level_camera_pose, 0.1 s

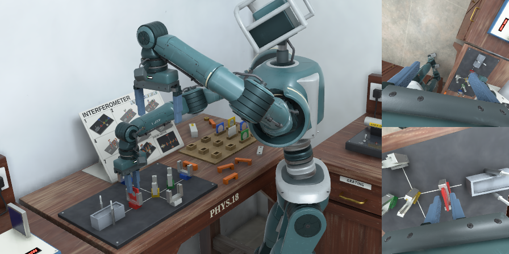R -257 882 1617, 0 100 0, -68 0 -74, 22. L -115 495 1298, 0 100 -1, -82 0 57, 110. Base. Camera 1824, -2 38 92, 100 7 0
R436720654500600500432500426022 L471624574500600499418500557110 B500500500

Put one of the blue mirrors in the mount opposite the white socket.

R436712656500600500429500429022
